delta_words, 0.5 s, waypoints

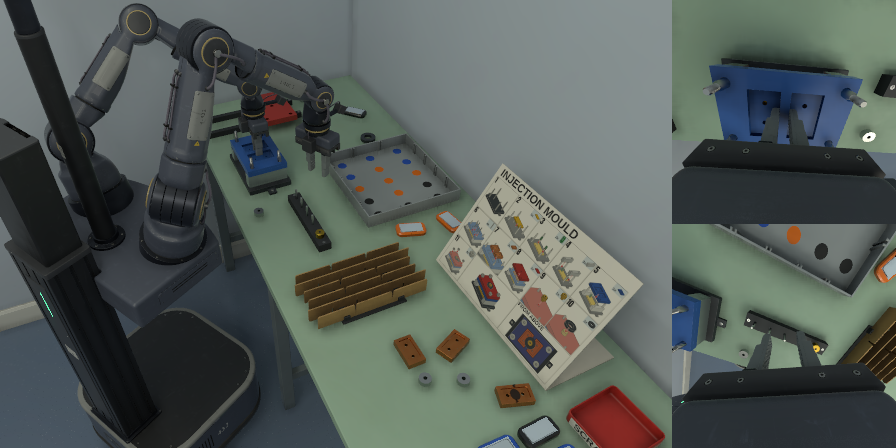R -49 902 1213, 0 100 0, 80 0 -60, 36. L -237 978 1411, 0 100 -1, 41 -1 -91, 13. Base. Camera 1058, 0 67 74, 100 0 0

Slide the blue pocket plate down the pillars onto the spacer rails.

R right 0 L right 1 up 3 open 17 B500500500
